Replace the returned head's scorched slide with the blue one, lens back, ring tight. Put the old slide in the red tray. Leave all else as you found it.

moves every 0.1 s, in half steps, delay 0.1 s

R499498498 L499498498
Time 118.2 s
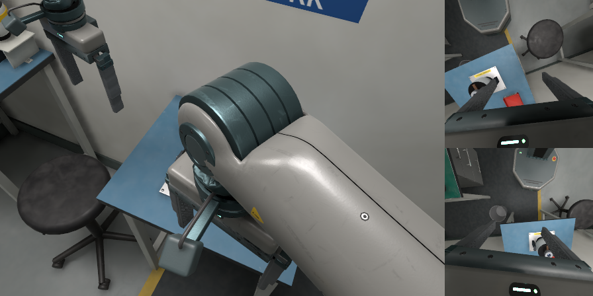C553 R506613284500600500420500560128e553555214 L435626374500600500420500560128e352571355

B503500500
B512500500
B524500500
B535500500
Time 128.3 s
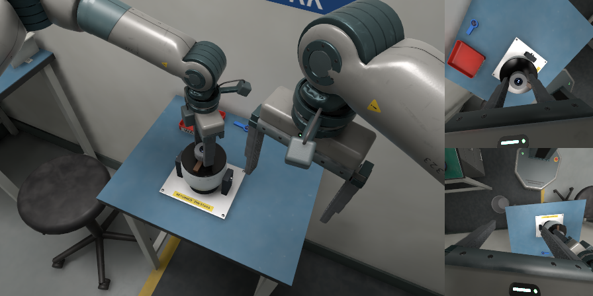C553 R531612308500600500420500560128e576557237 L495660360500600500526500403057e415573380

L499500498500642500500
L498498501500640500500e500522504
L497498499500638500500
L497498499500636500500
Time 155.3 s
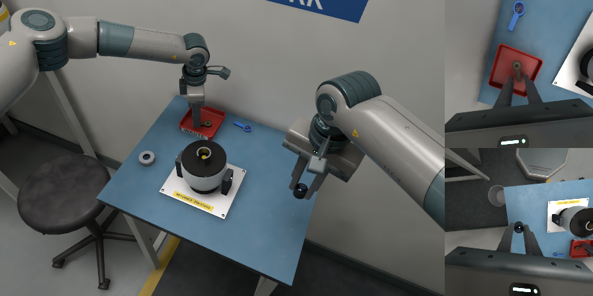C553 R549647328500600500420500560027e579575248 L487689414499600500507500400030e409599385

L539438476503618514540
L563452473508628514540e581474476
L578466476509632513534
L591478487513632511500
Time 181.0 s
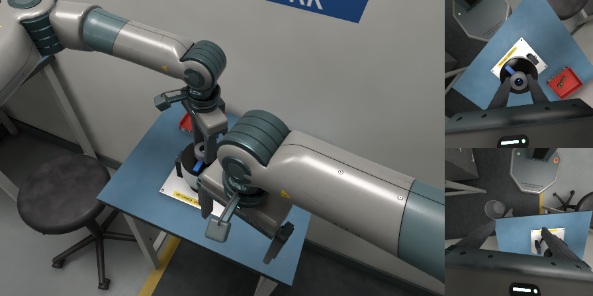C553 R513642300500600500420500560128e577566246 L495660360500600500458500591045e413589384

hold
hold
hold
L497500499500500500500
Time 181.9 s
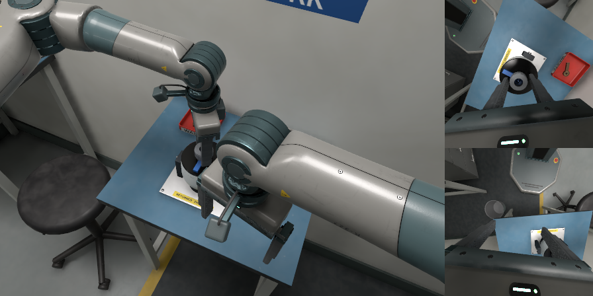C553 R513642301500600500420500560128e577566246 L495660360500600500470500595057e413589384

L499496498500366500500e504492498
L499498498500362500500
L499498498500362500500
L499498498500362500500e504490498
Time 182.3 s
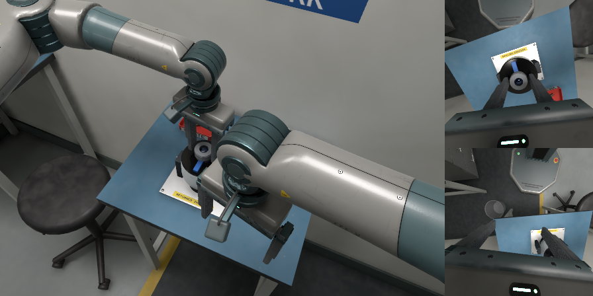C553 R513642301500600500420500560128e577566246 L495660360500600500410500544057e413587383

L499498498502364499500
L499498498502364499500
L498498496500364500500e499488498
L497498499500362500500
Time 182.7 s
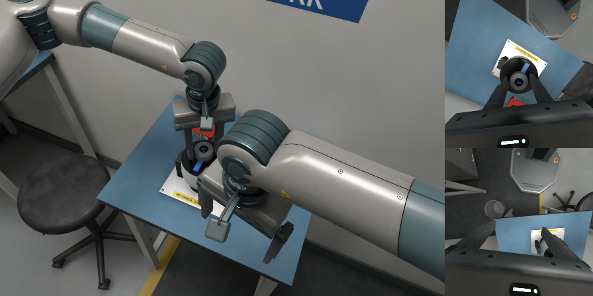C553 R513642301500600500420500560128e577565246 L495660360500600500407500464057e414585383

L497496499500362500500
L499498498500362500500
L499498498502362499500e501484497
L499498498502364499500
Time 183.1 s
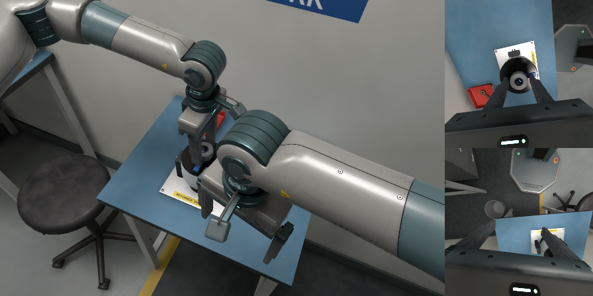C553 R513642301500600500420500560128e577566246 L495660360500600500464500407057e414583383

L499498498500364500500
L499498498500364500500
L499498498500362500500e503484496
L497498499500362500500
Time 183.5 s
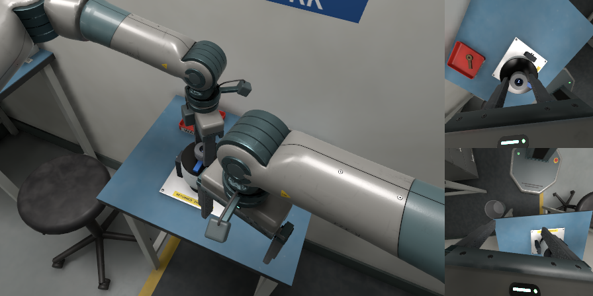C553 R513642301500600500420500560128e577566246 L495660360500600500544500410057e414580382

L497498499500360500500
L497498499502358499500
L497496499502356499500e503478494
L498496496500356500500
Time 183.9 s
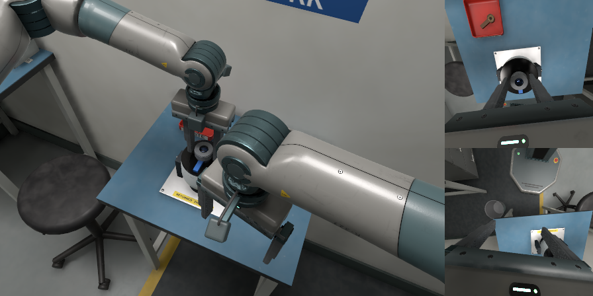C553 R513642301500600500420500560128e577566246 L495660360500600500597500474057e414577382

L499498498500356500500
L499498498500384500460
L499498498500472500460
L497498499500562500460e501508502
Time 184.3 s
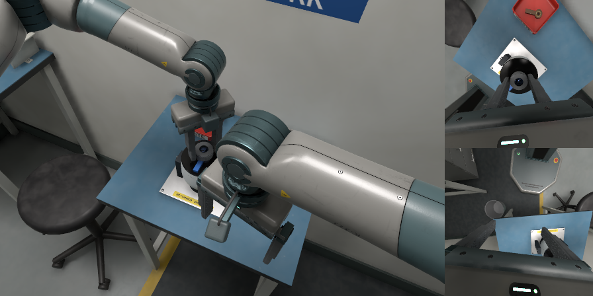C553 R513642300500600500420500560128e577566246 L495660360500600500587500550046e415573380

L497498499500620500490
L497498499500640500490
L497498499500644500490
L497498499500644500500
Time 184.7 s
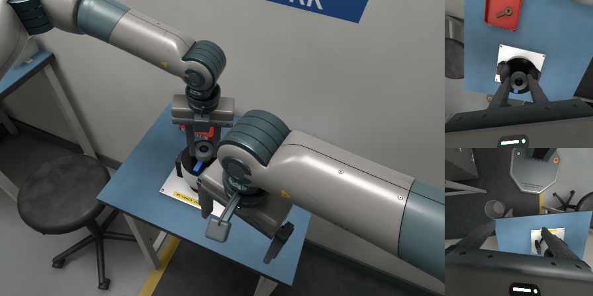C553 R513642301500600500420500560128e577566246 L495660360500600500599500485045e414575381

L497498499500642500500
L497498499500640500500e502518504
L497498499500638500500
L497498499500636500500
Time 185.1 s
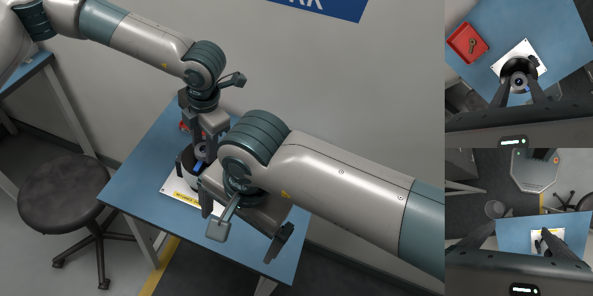C553 R513642301500600500420500560128e577566246 L495660360500600500553500415045e414579382

L497498499500636500500
L497498499500638500500
L497498499500638500500e501512502
L497498499500638500500
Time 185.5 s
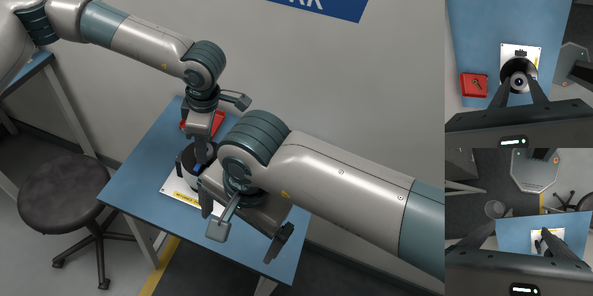C553 R513642300500600500420500560128e577566246 L495660360500600500474500404045e413582383

L497498499500636500500
L497498499500638500500
L497498499500638500500
L497498499500638500500e501514502
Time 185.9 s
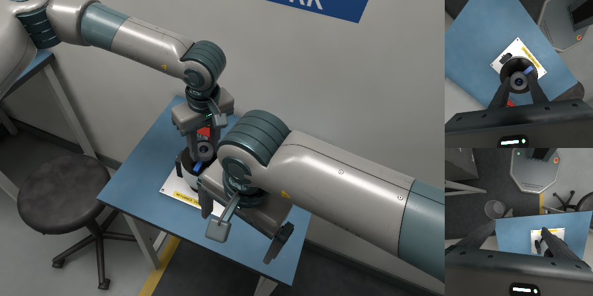C553 R513642300500600500420500560128e577566246 L495660360500600500411500455045e413584383

L497498499500636500500
L497498499500636500500
L497498499500638500500
L497498499500638500500e503512501
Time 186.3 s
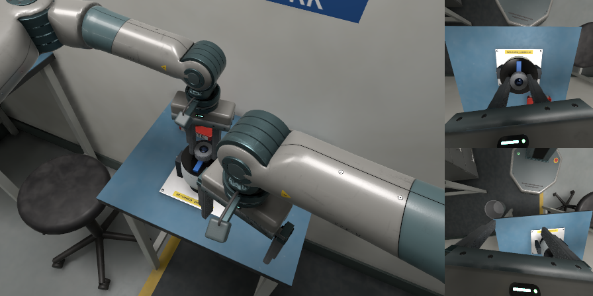C553 R513642300500600500420500560128e577566246 L495660360500600500406500535045e413587383

L497498499500638500500
L497498499500636500500
L497498499500620500500
L497498499500578500500
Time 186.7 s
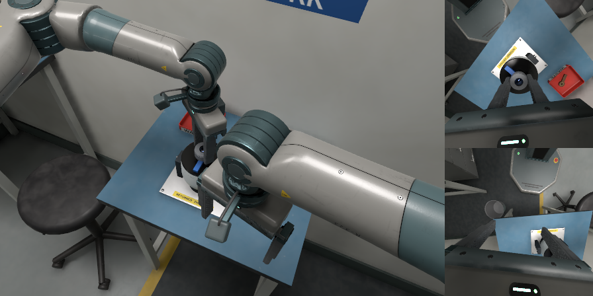C553 R513642300500600500420500560128e577566246 L495660360500600500462500593045e413589384

hold
hold
hold
hold
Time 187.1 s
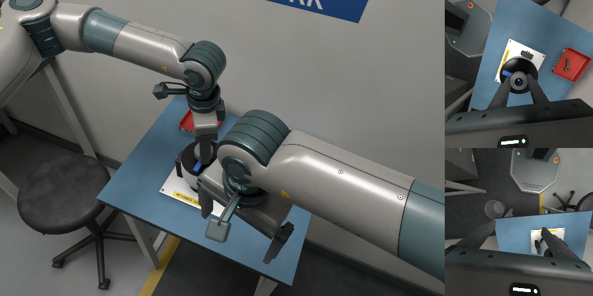C553 R513642301500600500420500560128e577566246 L495660360500600500486500599045e413590384

L497498499500454500511e504492498
L497498499500408500500
L499498498500374500500
L501498497500366500500
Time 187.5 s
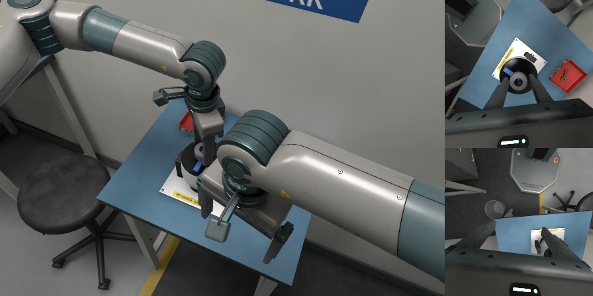C553 R513642301500600500420500560128e577566246 L495660360500600500455500589056e413589384

L499498498500364500500e504490498
L499498498500362500500
L499498498500362500500
L499498498500362500500
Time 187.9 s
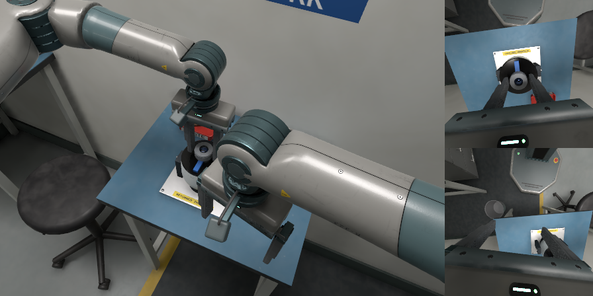C553 R513642301500600500420500560128e577566246 L495660360500600500404500527056e413587383

L499498498500362500500e499486498
L499498498502362499500
L496498497502364499500
L498498496500364500500
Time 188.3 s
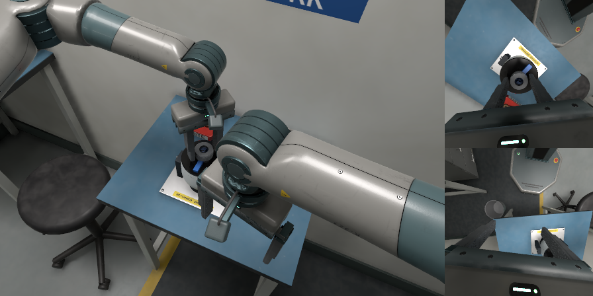C553 R513642301500600500420500560128e577566246 L495660360500600500415500447056e414584383

L497498499500364500500
L500498500500362500500
L499498498502362499500e503484496
L499498498502362499500
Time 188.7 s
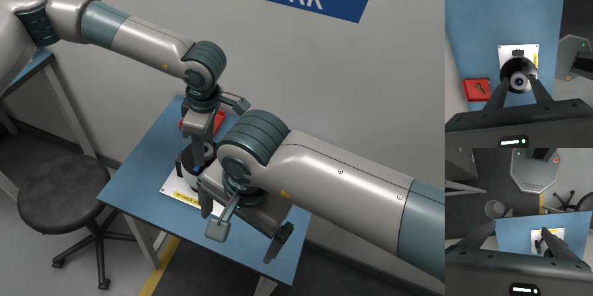C553 R513642301500600500420500560128e577566246 L495660360500600500482500402056e414583383

L496498497500364500500
L499498498500364500500
L497498499500362500500e503484496
L499498498500360500500
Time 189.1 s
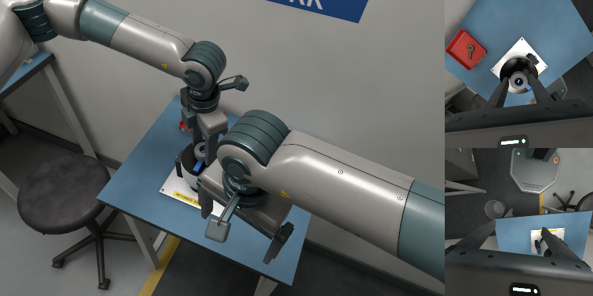C553 R513642301500600500420500560128e577566246 L495660360500600500560500420056e414580382

L499498498500358500500
L499498498500356500500
L497498499500356500500e505476493
L497498499502356499500
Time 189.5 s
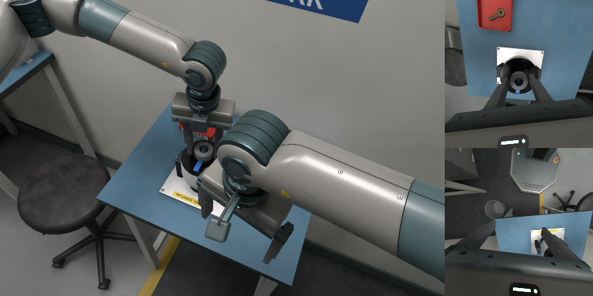C553 R513642301500600500420500560128e577566246 L495660360500600500600500494056e414577381

L497498499502378499460
L499498498500462500460
L499498498500554500460
L499498498500618500490
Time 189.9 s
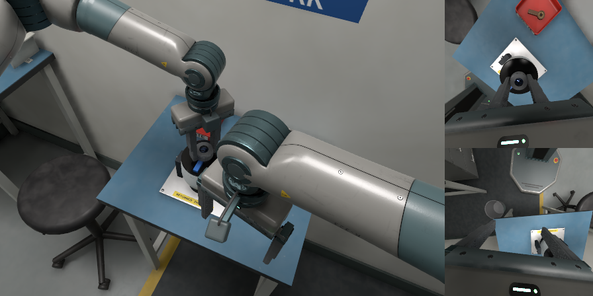C553 R513642300500600500420500560128e577566246 L495660360500600500589500545046e414573380

L499498498500640500490
L496498497500644500490
L496498497500644500500e500520504
L496498497500642500500
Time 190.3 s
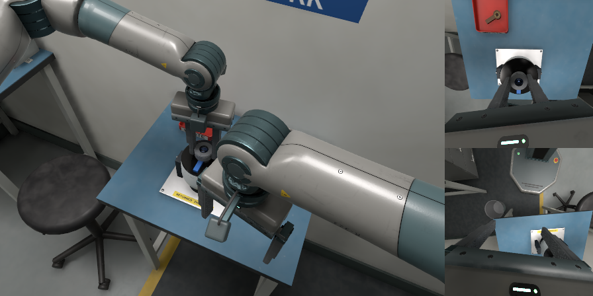C553 R513642301500600500420500560128e577566246 L495660360500600500594500466046e414577382

L496498497500640500500
L496498497500638500500
L497498499500636500500
L497498499500636500500e505516502
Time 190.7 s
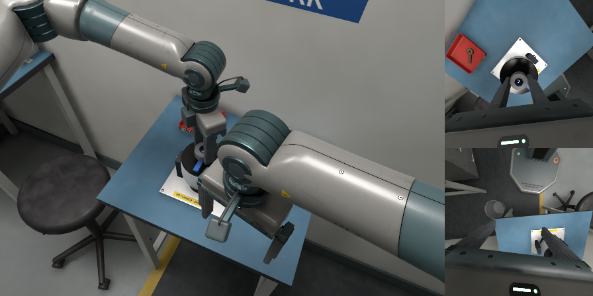C553 R513642301500600500420500560128e577566246 L495660360500600500537500407046e414580382

L497498499500638500500
L497498499500638500500
L497498499500638500500
L497498499500636500500e501512502
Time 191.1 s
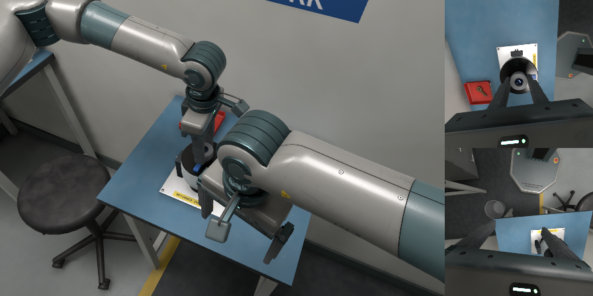C553 R513642300500600500420500560128e577566246 L495660360500600500456500410046e413583383

L497498499500636500500
L497498499500638500500
L497500499500638500500
L497500499500638500500
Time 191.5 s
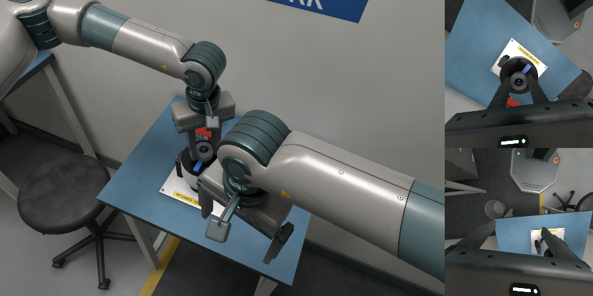C553 R513642300500600500420500560128e577566246 L495660360500600500404500472046e413585383

L497500499500636500500e503512501
L497500499500638500500
L497500499500638500500
L497500499500638500500
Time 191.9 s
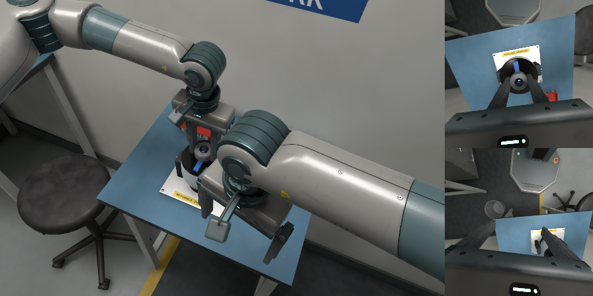C553 R513642300500600500420500560128e577566246 L495660360500600500415500552046e413587383

L497500499500636500500
L497500499500624500500e504510500
L497500499500582500500
L499500498500540500500
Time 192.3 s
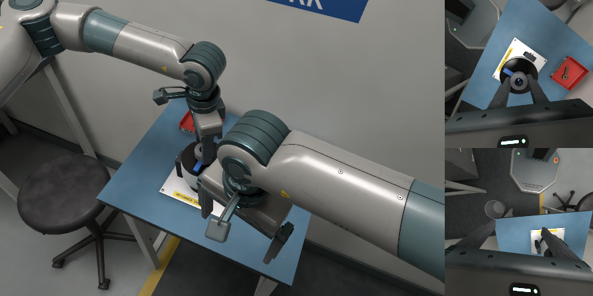C553 R513642301500600500420500560128e577566246 L495660360500600500476500597046e413589384

hold
hold
hold
L499500498500452500511
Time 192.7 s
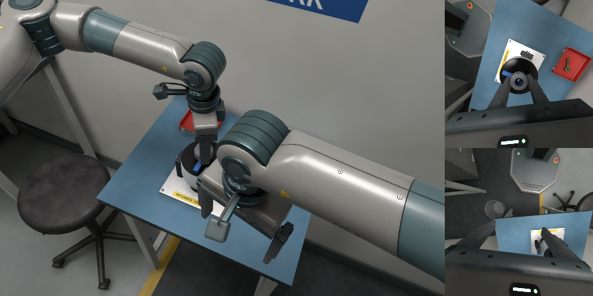C553 R513642301500600500420500560128e577566246 L495660360500600500486500599046e413589384

L499500498500404500500
L499498498500370500500e504492498
L499496498500362500500
L499496498500362500500
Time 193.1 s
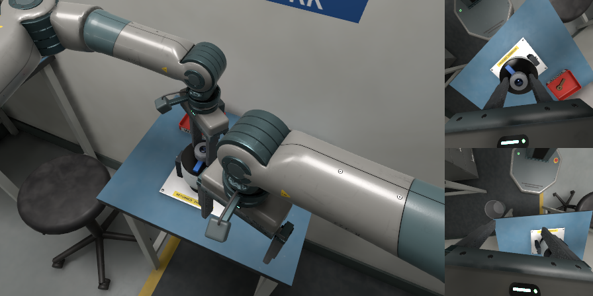C553 R513642301500600500420500560128e577566246 L495661360500600500437500577057e414589384

L497498499500360500500e504492498
L497498499500360500500
L497498499500360500500
L499498498502360499500e499486498
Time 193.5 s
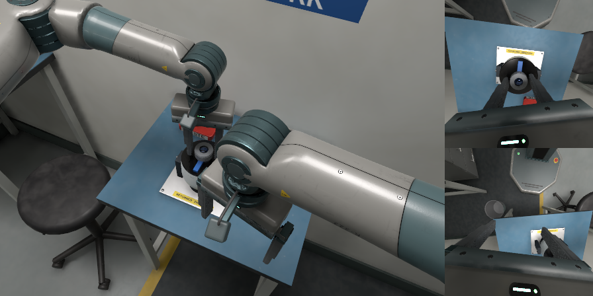C553 R513642301500600500420500560128e577566246 L495661360499600500400499504057e414587383

L499498498502360499500
L499498498502360499500
L498498496499360498500
L499498498499360498500e499486498
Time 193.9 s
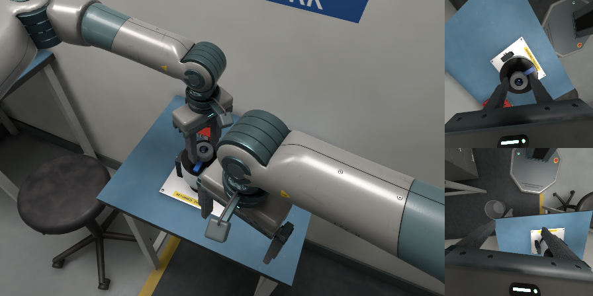C553 R513642300500600500420500560128e577566246 L495660360500600500431500428057e414584383

L497498499500362500500
L497498499500362500500
L499498498500360500500
L499498498500360500500
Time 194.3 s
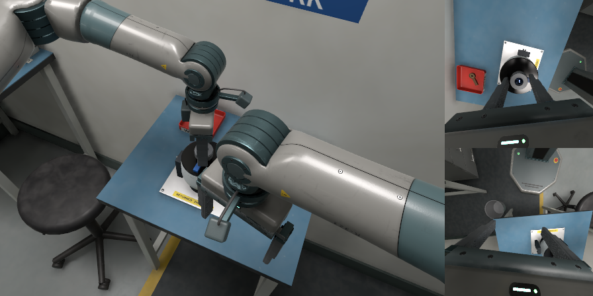C553 R513642301500600500420500560128e577566246 L495661360500600500508500400057e414582383

L499498498500360500500e504482495
L499498498500360500500
L499498498500360500500
L499498498500360500500
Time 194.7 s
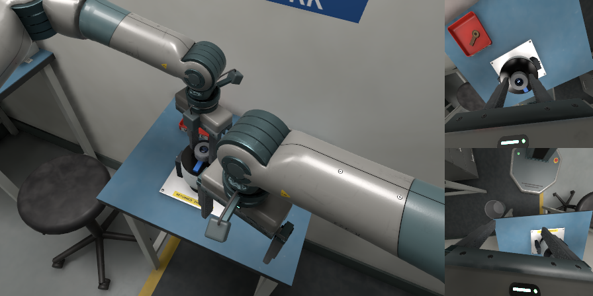C553 R513642301500600500420500560128e577566246 L495661360500600500580500440057e414579382

L497498499501360502500
L497498499500372500460
L499498498500446500460
L497498499500536500490e504506500
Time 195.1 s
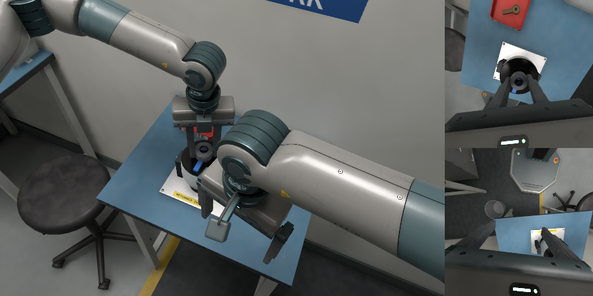C553 R513642301500600500420500560128e577566246 L495660360500600500599500516045e414576381

L497498499500606500490
L497498499500632500490
L497498499500638500500
L497498499500640500500e502518504
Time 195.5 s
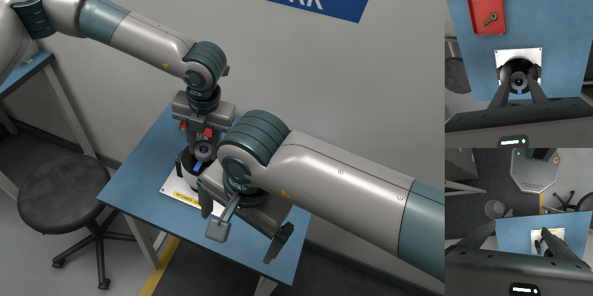C553 R513642300500600500420500560128e577566246 L495660360500600500592500460045e414578382

L497498499500640500500
L497498499500640500500
L497498499500640500500
L497498499500640500500e499516503
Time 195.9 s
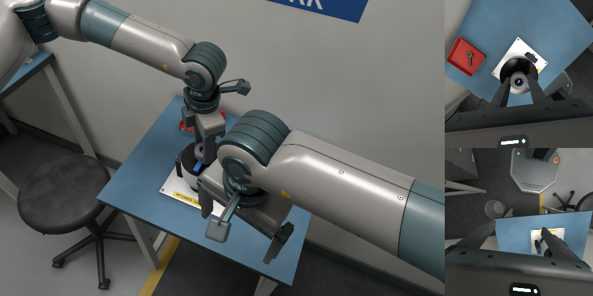C553 R513642300500600500420500560128e577566246 L495661360500600500531500405045e414581382

L497500499500640500500
L497500499500640500500
L497500499500640500500
L497500499500640500500e501514502
